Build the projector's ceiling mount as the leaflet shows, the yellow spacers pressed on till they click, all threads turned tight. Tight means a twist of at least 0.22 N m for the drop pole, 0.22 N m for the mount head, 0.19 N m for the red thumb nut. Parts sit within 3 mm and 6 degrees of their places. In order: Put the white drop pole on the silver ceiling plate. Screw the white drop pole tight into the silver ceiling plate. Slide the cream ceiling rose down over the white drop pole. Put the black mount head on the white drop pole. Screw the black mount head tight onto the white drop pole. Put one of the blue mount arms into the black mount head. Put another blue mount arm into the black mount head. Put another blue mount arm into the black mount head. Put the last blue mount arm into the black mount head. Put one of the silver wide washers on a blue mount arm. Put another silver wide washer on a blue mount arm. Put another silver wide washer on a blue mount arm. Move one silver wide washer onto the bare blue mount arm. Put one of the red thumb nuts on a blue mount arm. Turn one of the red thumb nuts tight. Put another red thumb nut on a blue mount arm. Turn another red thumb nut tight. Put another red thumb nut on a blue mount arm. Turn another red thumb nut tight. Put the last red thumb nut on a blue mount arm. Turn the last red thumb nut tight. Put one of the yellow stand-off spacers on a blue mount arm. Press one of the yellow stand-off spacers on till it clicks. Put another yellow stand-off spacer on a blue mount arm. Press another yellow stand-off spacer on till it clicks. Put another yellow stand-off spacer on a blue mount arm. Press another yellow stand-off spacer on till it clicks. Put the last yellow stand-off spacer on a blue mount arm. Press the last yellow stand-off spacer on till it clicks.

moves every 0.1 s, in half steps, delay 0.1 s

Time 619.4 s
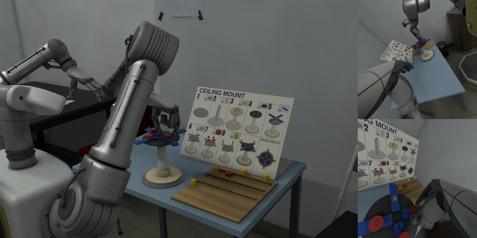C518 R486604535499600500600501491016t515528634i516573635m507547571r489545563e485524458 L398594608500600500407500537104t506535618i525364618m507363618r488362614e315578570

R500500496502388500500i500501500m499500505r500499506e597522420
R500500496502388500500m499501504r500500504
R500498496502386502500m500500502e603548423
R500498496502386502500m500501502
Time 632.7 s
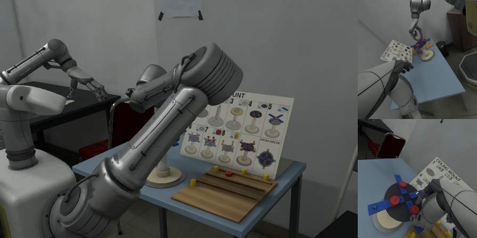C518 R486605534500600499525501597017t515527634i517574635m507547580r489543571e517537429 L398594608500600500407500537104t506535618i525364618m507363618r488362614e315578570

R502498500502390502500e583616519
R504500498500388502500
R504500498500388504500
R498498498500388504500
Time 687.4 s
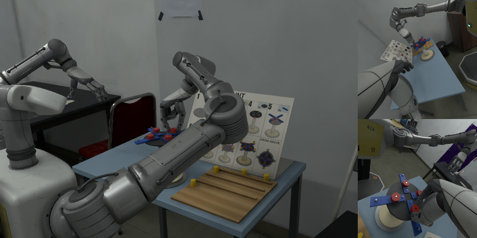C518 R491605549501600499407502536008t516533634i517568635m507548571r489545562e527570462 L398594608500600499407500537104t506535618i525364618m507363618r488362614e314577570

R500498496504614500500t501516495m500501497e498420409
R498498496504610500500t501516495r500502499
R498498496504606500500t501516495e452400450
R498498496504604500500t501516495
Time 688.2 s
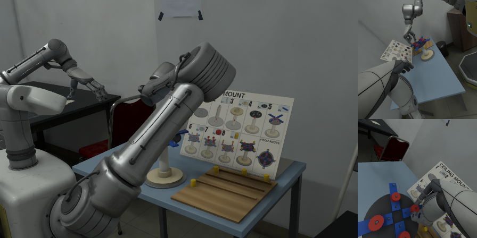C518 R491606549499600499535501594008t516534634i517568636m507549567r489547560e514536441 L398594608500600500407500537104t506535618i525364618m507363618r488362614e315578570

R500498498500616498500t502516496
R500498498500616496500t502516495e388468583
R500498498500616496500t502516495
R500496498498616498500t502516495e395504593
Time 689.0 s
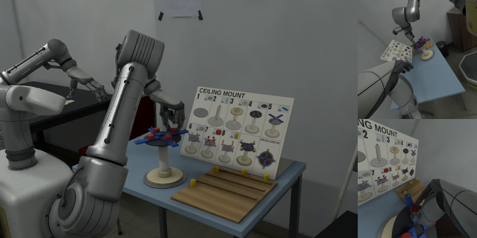C518 R491606549499600501591501459009t516533634i517567635m507549567r489547560e476529470 L398594608500600500407500537104t506535618i525364618m507363618r488362614e315578570

R500496498498588500500t502517495i501486495
R500496498498560500500t501508498i501493498e494546548
R500496498498530500500t500499500i501500500
R500494496i501500500
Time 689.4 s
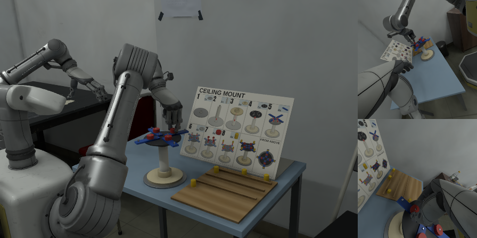C518 R491605549500600500556500417010t516532634i517568636m507549567r489547560e471539483 L398594608500600500407500537104t506535618i525364618m507363618r488362614e315578570

R500494496t500499500
R500492496500480500500t500499500i500500499
R500492498500452500500t500499500i500501500
R500492496502422500500t499495500i499505500m500500501r500499501
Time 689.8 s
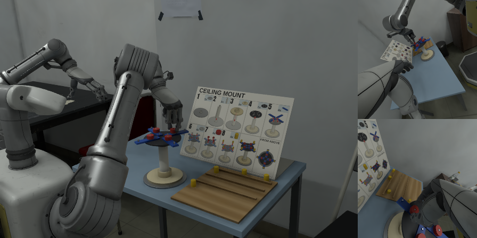C518 R491605549500600500568500426013t515531634i517570635m507549567r489547560e472537481 L398594608500600500407500537104t506535618i525364618m507363618r488362614e315578570

R500496496502402500500t499496500i499506500m500499506r500498505
R500498496500390500500i499503500m500498508r500497507e547456426
R500498496500386500500m500498508r500498507
R498498496502386500500r500499505
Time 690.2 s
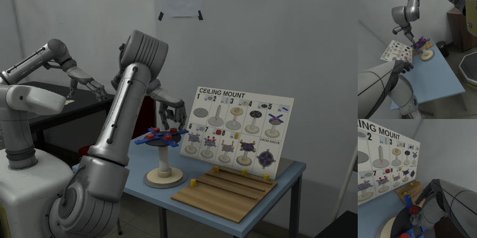C518 R491604549500600499598500482018t515527634i516575636m507547574r489544566e478530470 L398594608500600500407500537104t506535618i525364618m507363618r488362614e315578570

R498498496502386500500r500500504e592496416
R500500496502386502500m500500502
R500500498502384502500t500501500m500500502r500500501e605530423
R500500498502384502500
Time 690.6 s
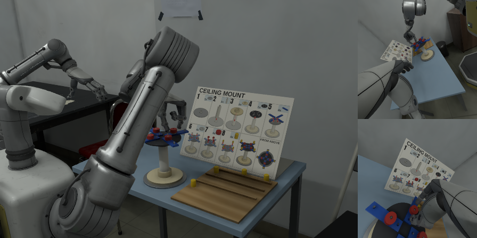C518 R491604549500600499581500559018t515527634i516575636m507546578r489544571e496528453 L398594608500600500407500537104t506535618i525364618m507363618r488362614e315578570

R500498496502386502500m500501502
R502498496502388502500e590562458
R502498498502390502500e584578479
R500498500502390502500e594616506
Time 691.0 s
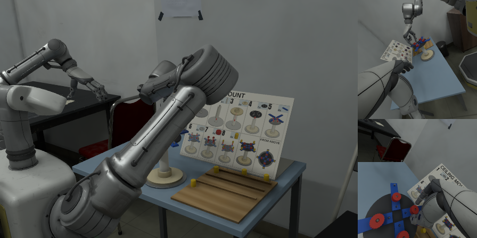C518 R490604549501600500503500600017t515528634i516575636m507547580r489544571e519541440 L398594608500600500407500537104t506535618i525364618m507363618r488362614e315578570

R504500498500388502500
R508502497498386504500
R502500496498384504500
R498498498498384504500
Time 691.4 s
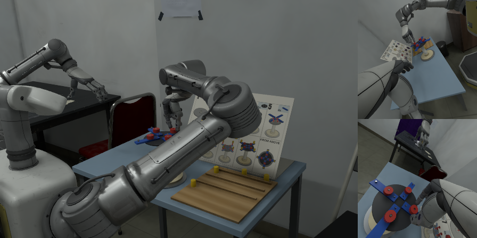C518 R491604549502600500437501578017t515528634i516574636m507547580r489544571e530559445 L398594608500600500407500537104t506535618i525364618m507363618r488362614e315578570

R498498498498384502500
R498502498498386502500e454548614
R498504496498386502500e436528615
R496504496496394502500t501504500i500496500e425512604
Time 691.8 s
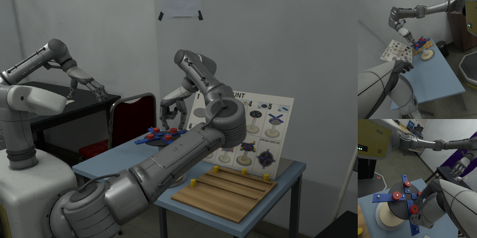C518 R491604549501600501400501508017t515528634i516574636m507547580r489544571e527573464 L398594608500600500407500537104t506535618i525364618m507363618r488362614e315578570

R496506496496408500500t501506500i500494500
R498504496496434500500i500494500e438500563
R500502496498468500500t501505500i500494500
Rt500501499i500498499
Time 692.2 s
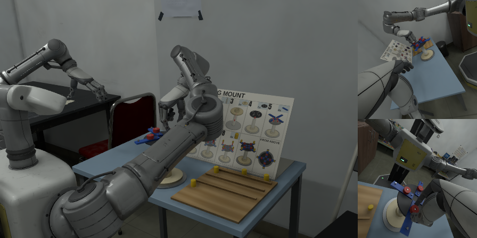C518 R491605549499600501412500453010t515532635i516569636m507547580r489544571e515575480 L398594608500600500407500537104t506535618i525364618m507363618r488362614e314578570

Rt500507498i501492498m500500499r500500499
Rt501512496i502487496m500500496r500500497
Rt501516495i503483494r500500497
Rt501515496i503484495m500500496r500500497
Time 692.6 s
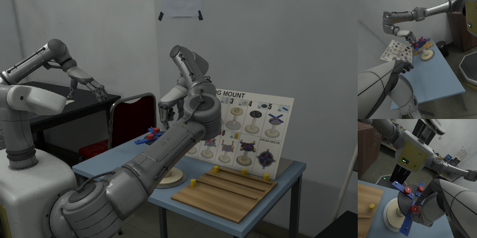C518 R491605549500600500412500452008t516534634i516568636m507547578r489544569e514575481 L398594608500600500407500537104t506535618i525364618m507363618r488362614e315578570

R500498496500516500500t501515496m500500497r500500497
R500498496500544500500t501515496m500500497r500500497
R500500496500574500500t501516495m500500497r500500497e551494442
R502500496500598500500t501516495m500500497r500501497
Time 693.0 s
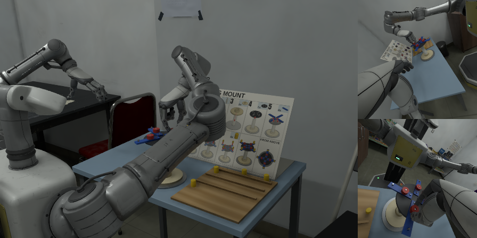C518 R491605549500600500404500471008t516533634i517567635m507547574r489544565e517574478 L398594608500600499407500537104t506535618i525364618m507363618r488362614e315578570

R503498494502610500500t501516495m500500497r500501497e563474399
R501500494502614500500t501515496m500500497r500501497
R500500496504616502500t501515496m500500497r500501498e532442392
R500498496504616502500t501515496m500501498r500501499
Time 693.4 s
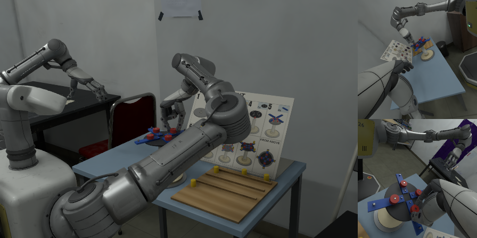C518 R491605549501600499411502545008t516534634i517567636m507547570r489545561e528569459 L398594608500600499407500537104t506535618i525364618m507363618r488362614e314578570

R501498494504614500500t502516495r500502499
R500500496502610500500t502515495m500501499e463404439
R498500496504606500500t502515495
R498498496504604500500t502515496e419396481
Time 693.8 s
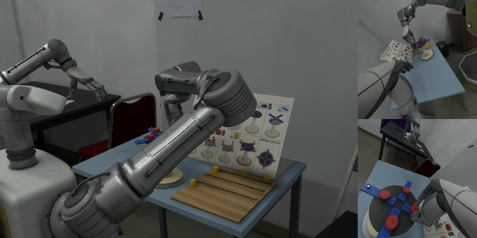C518 R491605549500600499470501595008t516534634i517568636m507549568r489547560e526551442 L398594608500600499407500537104t506535618i525364618m507363618r488362614e315578570

R499498494502606500500t502515496
R498498496500610500500t502515496e405422528
R498498496502614498500t502515496
R498498496502614496500t502515496e392448565
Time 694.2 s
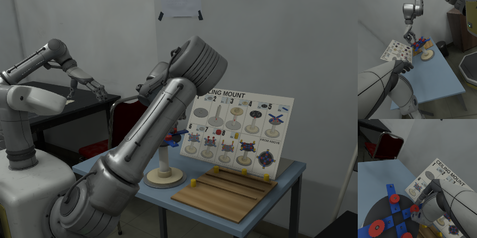C518 R491605549499600499544501590008t516534634i517568636m507549568r489547560e509533441 L398594608500600500407500537104t506535618i525364618m507363618r488362614e315578570

R500498498500616496500t502515495
R500498498498616498500t502515495e386480588
R500498498500616498500
R500498498500616498500
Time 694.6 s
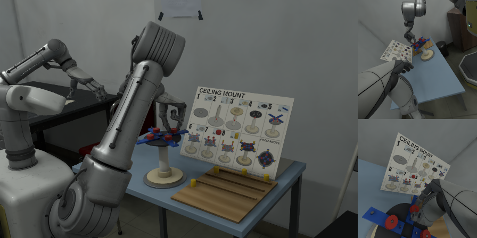C518 R491605549499600500596501529008t516534634i517568636m507549568r489547560e488525455 L398594608500600500407500537104t506535618i525364618m507363618r488362614e315578570

R500498496498616498500e417534597
R500498498498616498500
R498498498498612498500
R498498498498598500500
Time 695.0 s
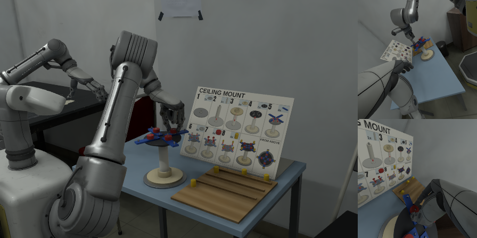C518 R491605549500600501587501450009t516533634i517567636m507549568r489547560e472530473 L398594608500600500407500537104t506535618i525364618m507363618r488362614e315578570

R498498498498576500500t502512497i501489497e501558558
R500496498498544500500t500503499i500497499
R500494496t500499500i500500499
R500494496500504500500i501500500
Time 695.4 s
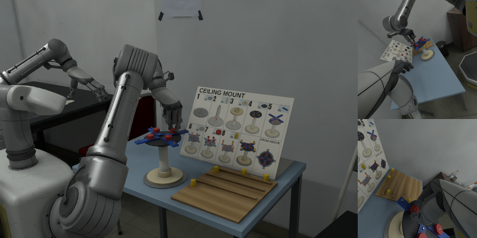C518 R491605549500600500556500417010t516532634i517568636m507549568r489547560e471539483 L398594608500600500407500537104t506535618i525364618m507363618r488362614e315578570

R500494496500494500500t500499500i500501500
R500494496500468500500
R500494496500438500500t500497500i500503500
R500494496502412500500t499496500i500505500m500499504r500498504
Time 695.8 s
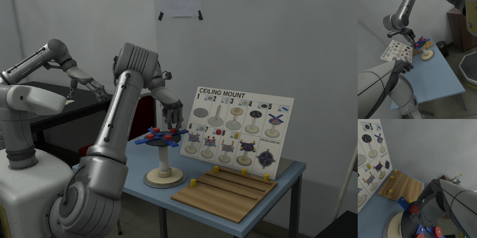C518 R491605549500600500567500426012t515531634i517569636m507549568r489547560e471538482 L398594608500600499407500537104t506535618i525364618m507363618r488362614e315578570

R500496496502394500500i499504500m500498507r500499505
R498496496502386500500m500498508r500499506e555458423
R498498496500384500500m499500507r500499506
R500500496500384500500m499500502
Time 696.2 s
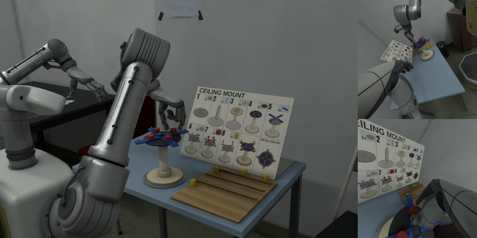C518 R491604549500600500600500492017t515527634i516574636m507546575r489545566e479528468 L398594608500600500407500537104t506535618i525364618m507363618r488362614e315578570

R500500498502386502500m500500502r500498504e598504418
R500500496502386502500m500500502
R498498496502386502500e605536427
R500500496502384502500m500501502
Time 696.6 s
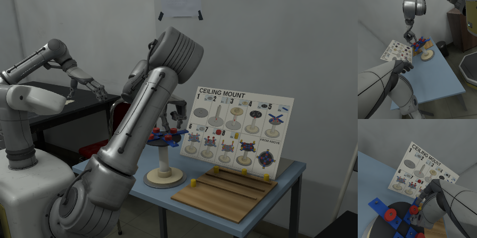C518 R491604549501600499574500567017t515527634i516574636m507546579r489543571e498528451 L398594608500600500407500537104t506535618i525364618m507363618r488362614e315578570

R502498498502386502500
R504500498502388502500
R502498498502390502500e589596492
R502498498500390502500e589624518
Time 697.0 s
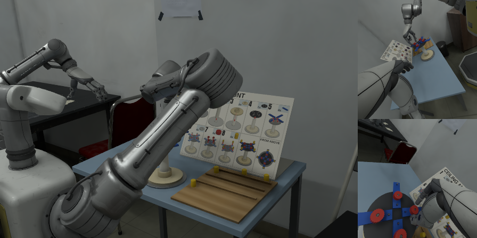C518 R491604549501600500502500600018t515527634i516574636m507547580r489543571e517540440 L398594608500600500407500537104t506535618i525364618m507363618r488362614e315578570

R504500498500388504500
R504502498498386504500
R500500498498384504500
R496498498498384502500e487572601
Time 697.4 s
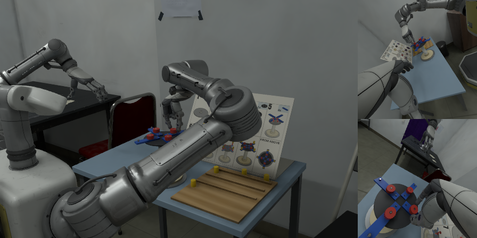C518 R491604549502600500430501572018t515527634i516574636m507547580r489543571e531562446 L398594608500600500407500537104t506535618i525364618m507363618r488362614e315578570

R498498498498384502500
R498502498498384502500e444540616
R498506496496386502500t500502500i500497500e426520612
R498506496496400502500t501505500i500494500
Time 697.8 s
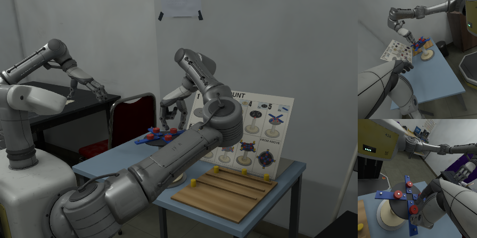C518 R491604549501600502400501497018t515527634i516574636m507547580r489543571e526574467 L398594608500600500407500537104t506535618i525364618m507363618r488362614e314577570

R496504496496420500500t501505500i500494500e431506576
R498502496498452500500t501505500i501494500
Rt501504500i500499499
Rt500504499i500495499
